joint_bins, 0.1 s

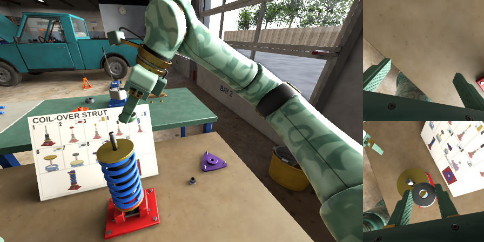R joints 113 39 -61 100 -116 109 -30, 559 -114 356, 27 45 -85, 86 -50 1, 39. L joints 118 53 -103 113 127 -101 111, 501 238 138, 0 0 -100, 35 -94 0, 110. Torso joints 179. Base. Head -33 30. Camera 218 -49 516, 73 -47 -50, -54 -84 0

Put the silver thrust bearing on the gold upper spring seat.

128 123 127 129 126 127 134 69 128 128 128 128 128 128 128 255 128 128 128 128 128 128
